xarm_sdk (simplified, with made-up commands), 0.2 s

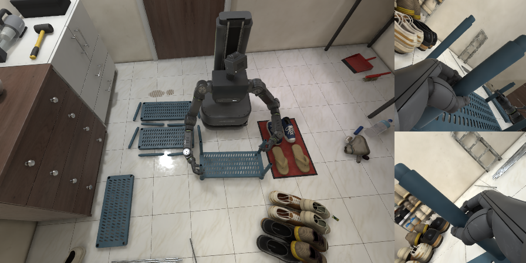R 665 -217 196, 38 93 0, 93 -38 0, 3, tips 13 30 103, 20 47 104, 4 44 104, -8 36 49, -18 33 45. L 473 249 195, 7 -100 -1, -100 -7 0, 4, tips 12 -29 104, 21 -47 105, 5 -44 104, -9 -35 51, -18 -33 46. Base. Camera 1077 -222 1559, -49 -2 -87, 0 100 -3
right.set_servo_cartesian([664.8, -216.7, 196.0, -107.1, -89.8, -5.1])
right.set_gripper_position(30)
right.move_thumb(12.7, 29.9, 102.9)
right.move_index(19.5, 46.7, 103.7)
right.move_middle(4.2, 44.1, 104.0)
right.move_ring(-8.2, 35.5, 49.5)
right.move_little(-17.6, 33.3, 44.8)
left.set_servo_cartesian([473.0, 249.2, 195.1, 162.7, -89.5, -68.7])
left.set_gripper_position(40)
left.move_thumb(11.8, -28.7, 103.8)
left.move_index(21.2, -46.6, 105.3)
left.move_middle(5.1, -43.6, 104.2)
left.move_ring(-8.5, -35.1, 50.6)
left.move_little(-17.8, -33.2, 45.9)
base.move(0.0, 0.0, 0.0)

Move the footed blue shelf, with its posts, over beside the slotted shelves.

right.set_servo_cartesian([662.7, -226.8, 255.3, -40.2, -89.8, -72.0])
right.set_gripper_position(0)
right.move_thumb(17.0, 60.4, 86.5)
right.move_index(16.6, 32.8, 97.7)
right.move_middle(4.2, 30.5, 95.7)
right.move_ring(-8.2, 36.2, 48.2)
right.move_little(-17.6, 33.1, 43.7)
left.set_servo_cartesian([469.8, 243.2, 254.4, 167.4, -89.8, -73.6])
left.set_gripper_position(0)
left.move_thumb(17.6, -63.3, 85.0)
left.move_index(15.7, -26.5, 95.4)
left.move_middle(3.8, -29.4, 95.4)
left.move_ring(-8.5, -34.8, 49.3)
left.move_little(-17.6, -33.2, 44.7)
